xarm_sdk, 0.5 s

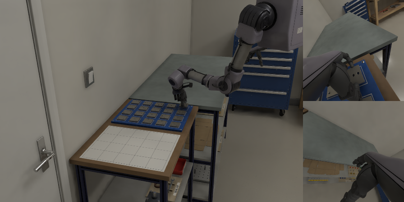R 362 -401 196, 0 0 -100, 100 0 0, 96, tips 15 -12 123, 26 105 124, 5 106 125, -16 106 122, -40 102 103. L 473 179 27, -18 1 -98, -60 79 12, 28, tips 16 -17 109, 23 -75 109, 5 -45 62, -12 -43 56, -28 -40 51. Base. Camera -676 1475 809, 68 -61 -40, -68 -74 -2
right.set_servo_cartesian([362.4, -401.4, 195.9, -180.0, 0.0, 90.0])
right.set_gripper_position(850)
right.move_thumb(15.0, -12.0, 123.1)
right.move_index(25.9, 105.4, 124.4)
right.move_middle(5.0, 106.3, 125.3)
right.move_ring(-16.1, 106.2, 121.7)
right.move_little(-39.7, 102.0, 103.2)
left.set_servo_cartesian([472.5, 179.4, 27.2, 173.0, -8.0, -141.8])
left.set_gripper_position(249)
left.move_thumb(16.0, -17.0, 109.1)
left.move_index(23.5, -75.2, 109.3)
left.move_middle(5.0, -45.0, 62.4)
left.move_ring(-11.8, -42.8, 55.5)
left.move_little(-27.7, -40.1, 50.6)
base.move(0.0, 0.0, 0.0)

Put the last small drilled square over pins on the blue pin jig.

right.set_servo_cartesian([362.6, -401.7, 196.1, -180.0, 0.0, 90.0])
left.set_servo_cartesian([473.0, 178.7, 16.0, 173.1, -8.0, -141.8])
left.set_gripper_position(114)
left.move_thumb(18.0, -28.1, 106.0)
left.move_index(22.5, -65.4, 106.4)
left.move_middle(5.0, -45.1, 62.3)
left.move_ring(-11.7, -42.8, 55.4)
left.move_little(-27.4, -39.8, 51.0)
base.move(0.1, 0.2, 0.0)
